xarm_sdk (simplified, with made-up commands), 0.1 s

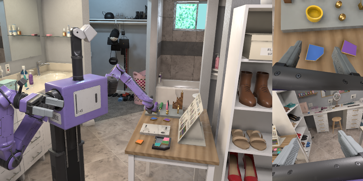R 350 -352 481, 82 55 -18, 55 -83 -2, 94. L 114 734 64, -13 68 -72, 98 18 0, 74. Base. Camera 1124 -834 809, -59 76 -28, 79 61 1
right.set_servo_cartesian([350.4, -352.1, 481.3, -174.4, -79.3, 28.0])
right.set_gripper_position(850)
left.set_servo_cartesian([113.6, 734.0, 64.3, -180.0, -43.6, 100.6])
left.set_gripper_position(670)
base.move(0.0, 0.0, 0.0)

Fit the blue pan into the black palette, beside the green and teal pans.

right.set_servo_cartesian([350.6, -351.8, 481.5, -174.4, -79.3, 28.1])
left.set_servo_cartesian([113.3, 736.9, 58.3, -179.9, -43.7, 100.5])
base.move(0.2, 0.0, 0.0)
